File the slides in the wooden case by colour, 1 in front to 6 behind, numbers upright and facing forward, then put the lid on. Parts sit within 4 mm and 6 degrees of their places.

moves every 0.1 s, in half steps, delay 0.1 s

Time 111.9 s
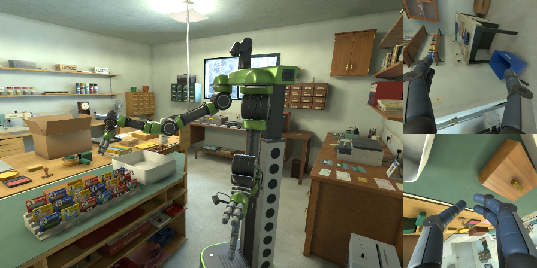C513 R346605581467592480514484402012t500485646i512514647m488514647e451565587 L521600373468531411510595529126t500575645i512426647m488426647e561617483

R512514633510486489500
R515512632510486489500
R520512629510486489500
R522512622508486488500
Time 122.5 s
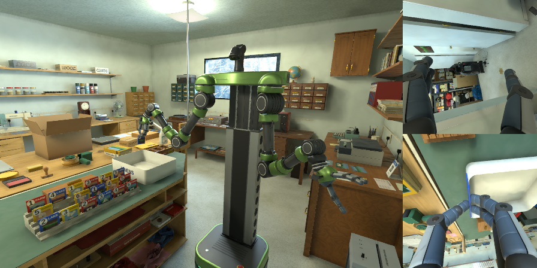C513 R387595664487593465583491445000t500492645i512508646m488507646e463601647 L643600436533531411490595529126t500575645i512426647m488426647e602617549

B453473498
B460477499
B469482499
B479488500
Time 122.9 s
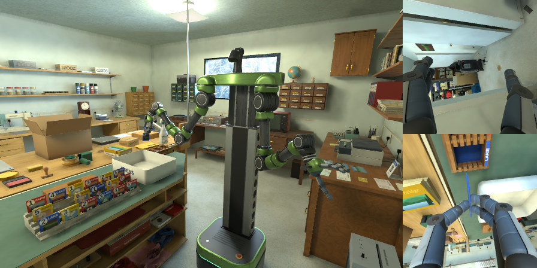C513 R389595687486593465583491445000t500492645i512508646m488507646e465601667 L644599458532530410490595529126t500575645i512426647m488426647e604617569

B490495500
hold
hold
hold
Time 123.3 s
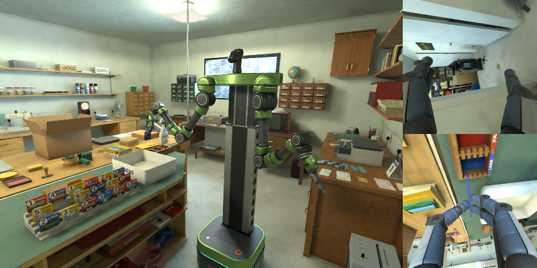C513 R390595690486593465583491445000t500492645i512508646m488507646e466602670 L645600461532531410490595529126t500575645i512426647m488426647e605617572

hold
hold
hold
hold
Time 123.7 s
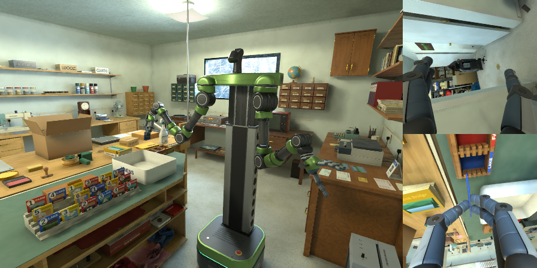C513 R389595691487593465583491445000t500492645i512508646m488507646e466601670 L644600462532531410490595529126t500575645i512426647m488426647e604617572

hold
R502514501
R503534503
R504566508
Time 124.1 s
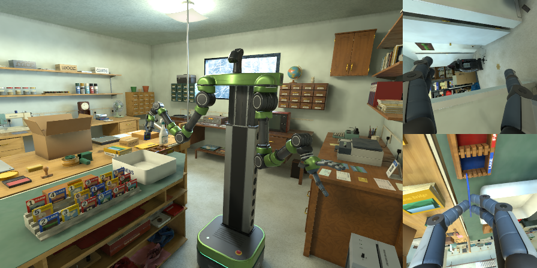C513 R389596691487593465583491445000t500492645i512508646m488507646e467602670 L644600462532531410490595529126t500575645i512426647m488426647e604617572

R505588510
R505588510
R504572508
R503544503
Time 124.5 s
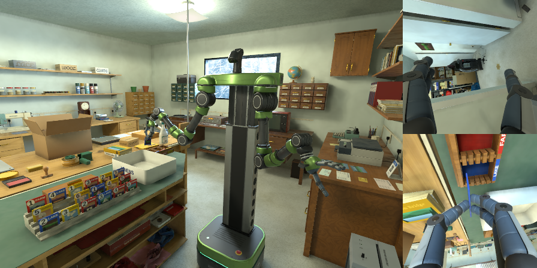C513 R390612692487593465583491445000t500492645i512508646m488507646e473607666 L644600462532531410490595529126t500575645i512426647m488426647e604617572

R503524503
R504510501
hold
hold
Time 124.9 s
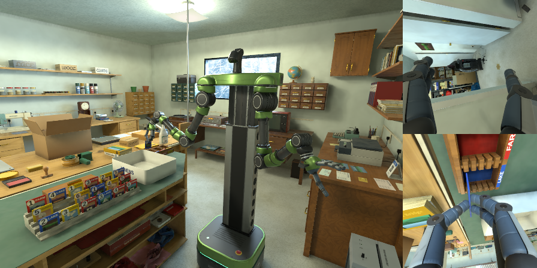C513 R390615693487593465583491445000t500492645i512508646m488507646e475607666 L644600462532531410490595529126t500575645i512426647m488426647e604617572

hold
R497500503500498506500
R494504504499496510500
R496504505499496510500
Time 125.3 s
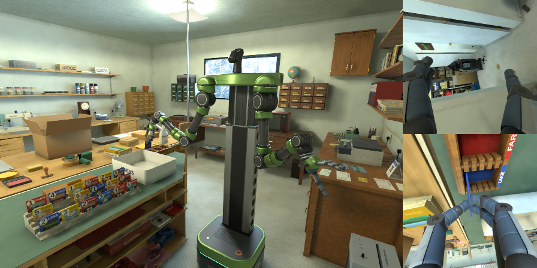C513 R389615693484592465584493445000t500492645i512508646m488507646e476608665 L644600462532531410490595529126t500575645i512426647m488426647e604617572

R499502504
R501504503
R502510501
R502518501
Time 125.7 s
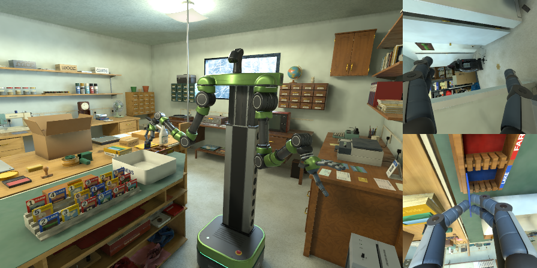C513 R389617693483592464584495446000t500492645i512508646m488507646e477608665 L644600462532531410490595529126t500575645i512426647m488426647e604617572

R504518501
R504516506
R506510508
R504510506503498499500
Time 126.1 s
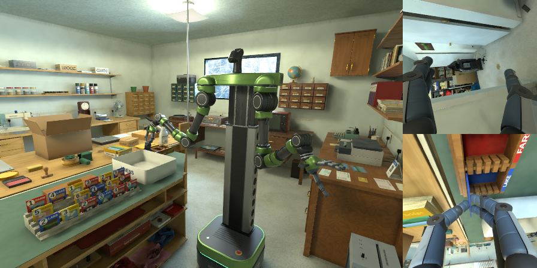C513 R389620694483592464584495446000t500492645i512508646m488507646e478609665 L644600462532531410490595529126t500575645i512426647m488426647e604617572

R504510501506498496500
R499516496508500494500
R496522492511500493500
R495530490513500492500
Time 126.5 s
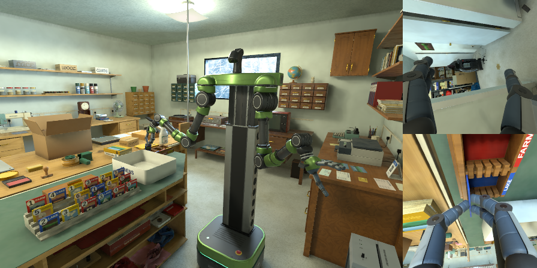C513 R389623694486594468584495446000t500492645i512508646m488507646e478609664 L644600462532531410490595529126t500575645i512426647m488426647e605617572

R493534489513500492500
R495530490511500491500
R496522492508500494500
R499512497
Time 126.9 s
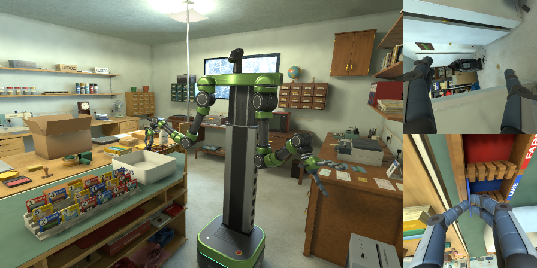C513 R388628692490596475584494446000t500492645i512508646m488507646e478609661 L644600462532531410490595529126t500575645i512426647m488426647e604617572

R500506500503500499500
R502502501
hold
hold
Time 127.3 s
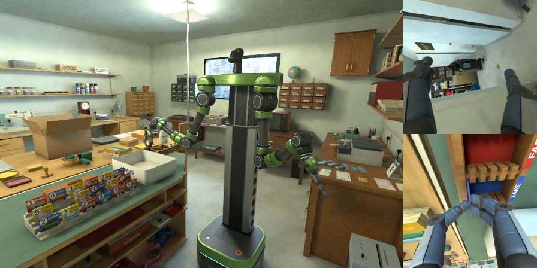C513 R388629692491597476584494446000t500492645i512508646m488507646e478610661 L644600462532531410490595529126t500575645i512426647m488426647e604617572

Rt500504499i500496499m500495498
R502498501t500499500i500499500m500499500
R502496501t500498500i500502500m500502500
R502492501t500500499i500501500m500501500
R502478501t500499500i500502500m500502500
R501460496t500498500i500503500m500502500
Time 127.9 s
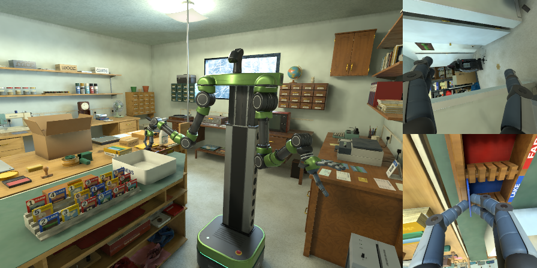C513 R388628692491597476584494446002t500490645i512509646m488509647e477609661 L644600462532531410490595529126t500575645i512426647m488426647e604617572

R501440473t500494500i500505500m500505500
R499432441t500495500
R498444406501500498500
R497464383m500502500
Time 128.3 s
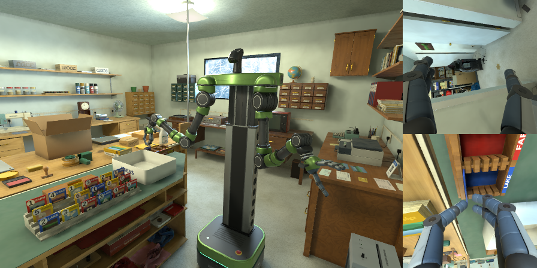C513 R387619686491597476584495446011t500485645i512513646m488513647e475609659 L644600462532531410490595529126t500575645i512426647m488426647e604617572

R496482368501502498500
R497488364501502498500
R497488364
R497488366501500498500
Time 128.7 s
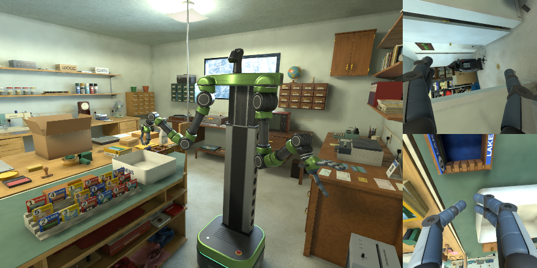C513 R387615663492597477583494445013t500485645i512514647m488514647e475610651 L644600462532531410490595529126t500575645i512426647m488426647e604617572

R497488366501500498500
R495488365501500498500
R495486365501500498500
R495488365
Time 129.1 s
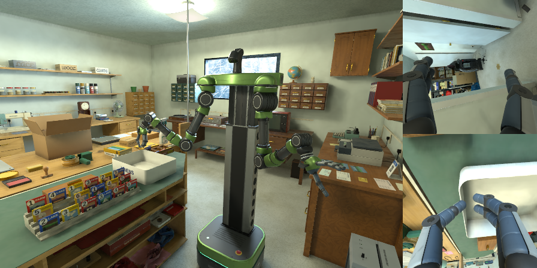C513 R386613639493597478583494445013t500485645i512514647m488514647e473609643 L644600462532531410490595529126t500575645i512426647m488426647e604617572

R497488366501500498500
R497488366
R497488364501500498500
R497488364
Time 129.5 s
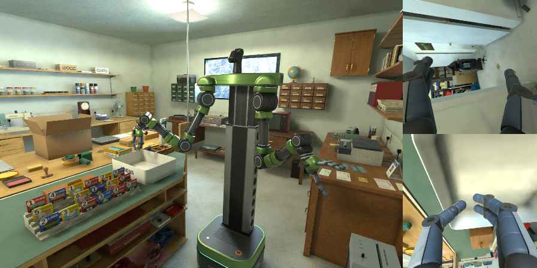C513 R385611616494598479583493445013t500485645i512514647m488514647e470607633 L644600462532531410490595529126t500575645i512426647m488426647e604617572

R497488364501502498500
R497488366
R495488365
R495488365499500497500
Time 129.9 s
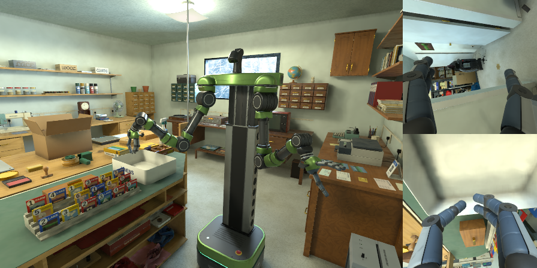C513 R385610592495598480583493444013t500485645i512514647m488514647e466603622 L644600462532531410490595529126t500575645i512426647m488426647e604617572

R497486366
R497486366501500498500
R496486368
R497488366501500498500
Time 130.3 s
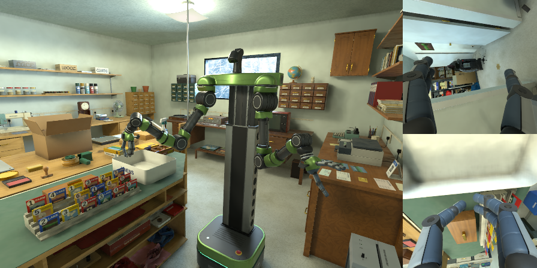C513 R384608568496598480582492444013t500485645i512514647m488514647e462595609 L644600462532531410490595529126t500575645i512426647m488426647e604617572

R497488366
R497490372501500498500
R497500398
R498510430
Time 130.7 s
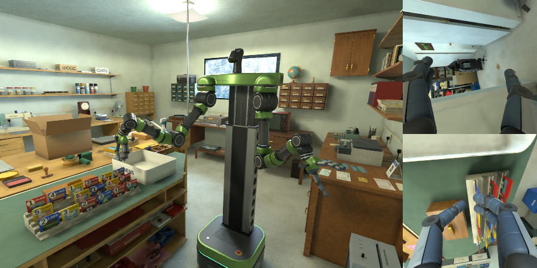C513 R383606543497598481582492444013t500485645i512514647m488514647e458584597 L644600461532531410490595529126t500575645i512426647m488426647e604617572

R501514466
R500512487
hold
R501504503
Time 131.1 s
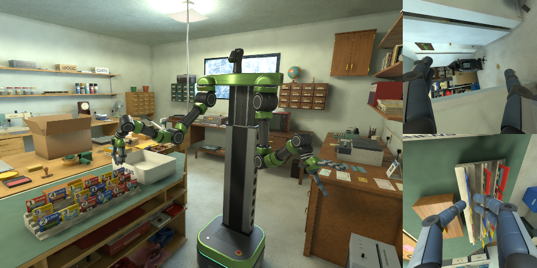C513 R383609538497598481582492444013t500485645i512514647m488514647e458583594 L645600462532531410490595529126t500575645i512426647m488426647e604617572

hold
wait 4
R501498504
hold
hold
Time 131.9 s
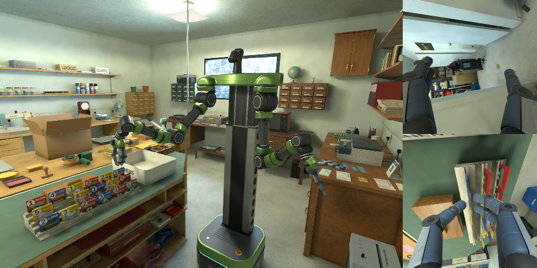C513 R383609538497598481582492444013t500485645i512514647m488514647e458583595 L644600462532531410490595529126t500575645i512426647m488426647e604617572

hold
R499512504500502500500
R499524504
R501538504
R501540503t500503500i500496500m500495500
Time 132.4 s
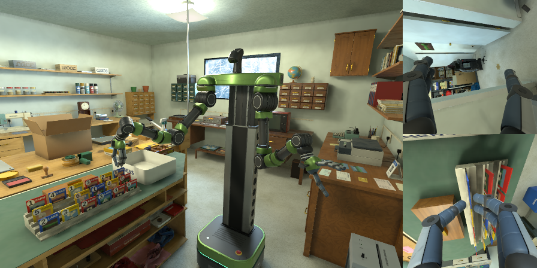C513 R383613539497598481582492443013t500485645i512514647m488514647e459584595 L644600462532531410490595529126t500575645i512426647m488426647e604617572

R501534503t500504500i500495500
R501524503m500494500
R501512503t500504501i500495500m500494500
Rt500504501i500495500m500494500
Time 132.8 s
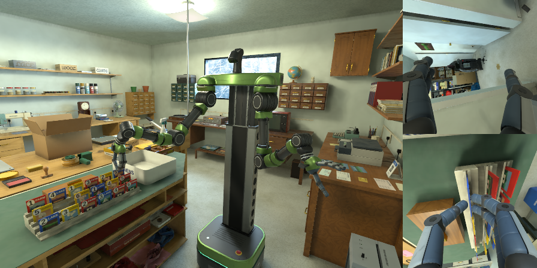C513 R383618539497598481582492443004t500489645i512510647m488509647e460585596 L644600462532531410490595529126t500575645i512426647m488426647e604617572

Rt500504500i500495500m500498499
R501496503t500502499i500499500m500498499
R499482502t500505497i500497498m500495497
R501462503t500508496i500495497m500492497
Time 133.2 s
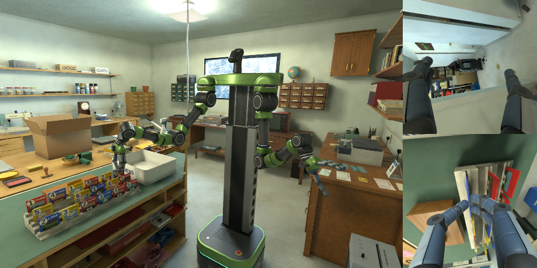C513 R383616539497598481582492443000t500491645i512507647m488507647e460585596 L644600462532531410490595529126t500575645i512426647m488426647e604617572

R501426509t500510495i500493496m500491496
R502404524t500509496
R505412561498500499500m500492497
R508440596497500501500
